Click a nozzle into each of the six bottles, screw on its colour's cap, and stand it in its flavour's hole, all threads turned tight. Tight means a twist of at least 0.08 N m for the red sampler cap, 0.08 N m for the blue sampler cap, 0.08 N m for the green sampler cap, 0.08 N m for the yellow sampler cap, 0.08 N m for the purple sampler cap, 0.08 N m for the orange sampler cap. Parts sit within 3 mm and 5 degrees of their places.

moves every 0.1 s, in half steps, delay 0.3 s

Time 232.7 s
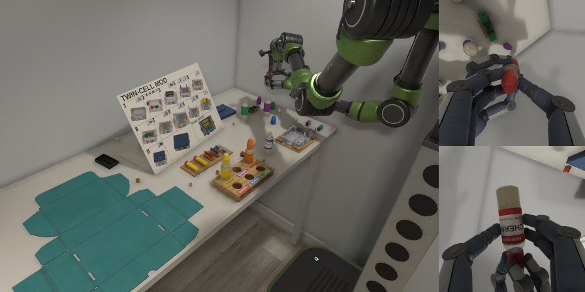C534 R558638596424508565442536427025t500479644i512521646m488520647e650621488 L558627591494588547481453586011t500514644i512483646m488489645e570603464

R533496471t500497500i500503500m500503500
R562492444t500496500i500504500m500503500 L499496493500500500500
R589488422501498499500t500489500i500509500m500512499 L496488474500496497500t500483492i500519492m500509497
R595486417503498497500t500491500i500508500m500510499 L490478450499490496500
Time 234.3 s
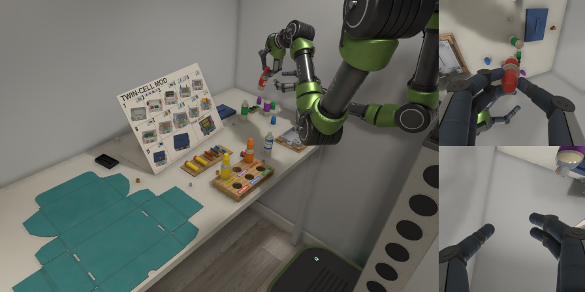C534 R568637588424509564442536427050t500466646i512533647m488534647e659620479 L545613547487592537441463572010t500514644i512482646m488490645e570615442

R464498532 L453498332485426481500
L455498333487422480500
L453504335487424480500
L453512335487428480500
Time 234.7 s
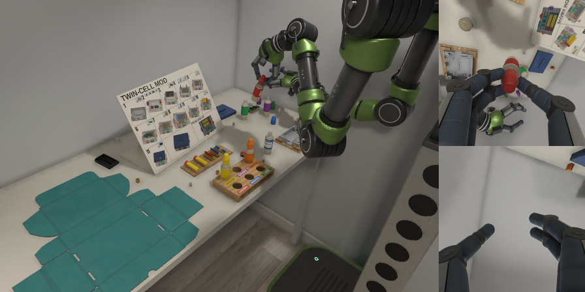C534 R556637599424508564442536427050t500466646i512533647m488534647e648621490 L537612522485595527417473549010t500514644i512482646m488490645e570618432

L453528338487432482500
R500498497 L453544340487436482500m500506498
L455564346488440484500
L456580353488444484500
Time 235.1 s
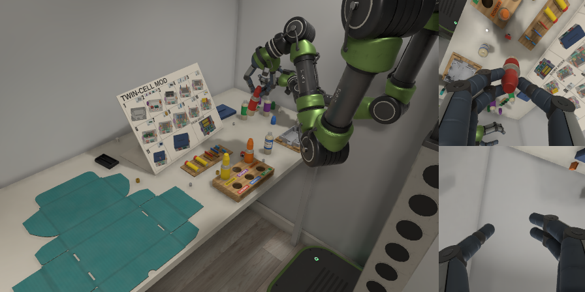C534 R553637601424509564442536427050t500466646i512533647m488534647e645621493 L530612497487598515402485514010t500514644i512482646m488490645e570620425

L459592359489448485500
L462598365491452487500
L467598377492460491500
L472592391493468493500
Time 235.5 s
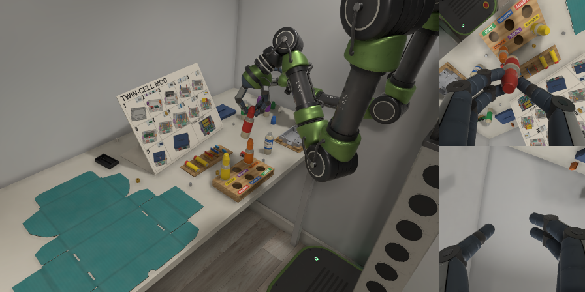C534 R553637601424509564442536427050t500466646i512533647m488534647e645621493 L523621473493600507402494483010t500513644i512482646m488489645e572621412

L479580420496478496500
L486564445497486497500
L494542470t500484493i500521491
hold
